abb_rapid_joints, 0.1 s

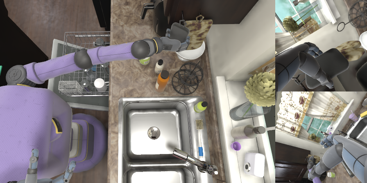R joints 118 37 -39 121 -110 90 -13, 361 -101 647, 43 89 12, 86 -37 -37, 83, tips 17 -11 104, 26 92 107, 7 92 107. L joints 98 17 -43 39 8 -54 -45, 773 389 459, 49 84 -24, -86 50 0, 76, tips 16 10 104, 26 -82 107, 7 -82 107. Torso joints 401. Camera 586 -75 1198, 1 28 -96, 100 -2 0
T_ROB_R: MoveAbsJ [117.8,36.6,-39.5,121.5,-109.9,90.5,-13.1], vmax, fine, tool0;
T_ROB_R: g_MoveTo 82.6;
T_ROB_R: Set_thumb [16.7,-10.8,104.2];
T_ROB_R: Set_index [26.3,91.8,106.6];
T_ROB_R: Set_middle [7.2,91.8,106.6];
T_ROB_L: MoveAbsJ [98.2,16.9,-42.6,38.8,7.8,-53.8,-45.4], vmax, fine, tool0;
T_ROB_L: g_MoveTo 76.4;
T_ROB_L: Set_thumb [15.6,10.1,104.3];
T_ROB_L: Set_index [26.3,-81.9,106.6];
T_ROB_L: Set_middle [7.2,-82.0,106.6];
Set_torso [400.8];

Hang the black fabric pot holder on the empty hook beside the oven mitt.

T_ROB_L: MoveAbsJ [98.2,16.9,-42.6,38.7,7.9,-53.8,-45.4], vmax, fine, tool0;
T_ROB_L: g_MoveTo 61.5;
T_ROB_L: Set_thumb [16.8,-2.4,107.5];
T_ROB_L: Set_index [26.3,-72.6,106.6];
T_ROB_L: Set_middle [7.2,-77.1,107.1];
